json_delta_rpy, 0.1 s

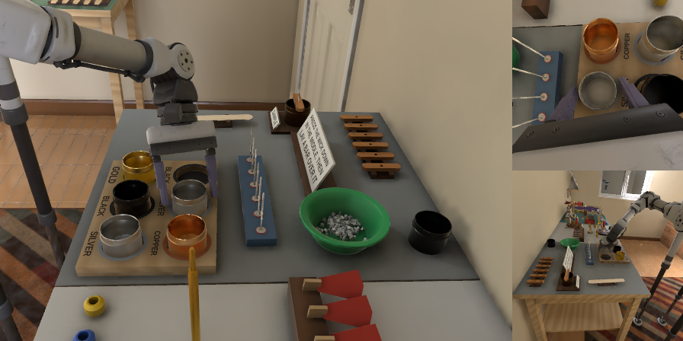R 583 -252 45, 15 -55 -82, -96 -27 0, 74. Base. Camera 647 -869 529, 6 82 -57, 100 -5 5

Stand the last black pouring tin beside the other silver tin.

{"arm": {"position": {"x": 1.5, "y": -0.6, "z": 11.1}}}
